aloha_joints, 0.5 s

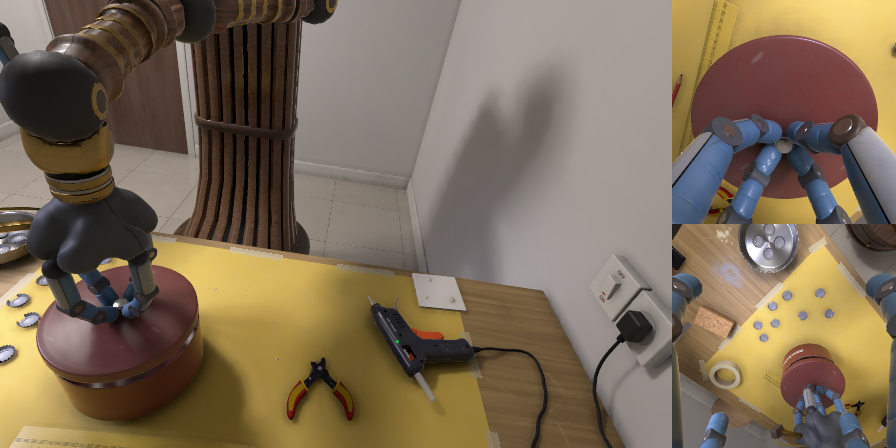R joints 29 107 -87 74 106 -97 -43, 791 -140 379, 0 0 -100, 0 100 0, 195, tips 0 -110 179, 109 0 179, 0 109 179, -109 0 179. L joints -29 89 95 41 -93 -85 60, 910 104 137, 0 0 -100, -30 -95 0, 15, tips 0 17 178, 17 0 179, 0 -18 179, -18 0 179. Torso joints 252. Camera 1242 381 559, -82 1 -58, -8 99 13
[-0.508, 1.546, 1.658, 0.719, -1.619, -1.488, 1.054, 0.08, 0.000, 0.017, 0.178, 0.017, 0.000, 0.179, 0.000, -0.018, 0.179, -0.018, 0.000, 0.179, 0.500, 1.869, -1.520, 1.293, 1.843, -1.697, -0.753, 1.00, 0.000, -0.110, 0.179, 0.109, 0.000, 0.179, 0.000, 0.109, 0.179, -0.109, 0.000, 0.179, 0.252]

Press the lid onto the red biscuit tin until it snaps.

[-0.511, 1.535, 1.658, 0.727, -1.611, -1.479, 1.048, 0.00, 0.000, 0.005, 0.171, -0.004, -0.002, 0.167, -0.001, 0.003, 0.167, 0.003, -0.002, 0.167, 0.500, 1.869, -1.520, 1.293, 1.843, -1.697, -0.753, 1.00, 0.000, -0.110, 0.179, 0.109, 0.000, 0.179, 0.000, 0.109, 0.179, -0.109, 0.000, 0.179, 0.252]
